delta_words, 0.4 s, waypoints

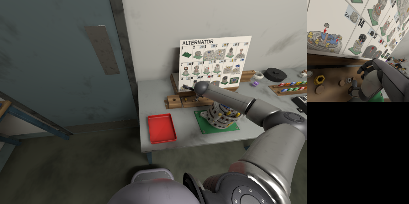R 290 571 443, 0 100 0, 69 0 72, 11, tips 14 23 90, 14 57 92, 6 36 62, -8 34 56. Base. Head -6 54. Camera 611, 0 81 58, 100 0 0

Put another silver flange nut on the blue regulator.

R down 34 near 1 cw 3 close 1t500500500i500500500m500500499r500500500 B500500500
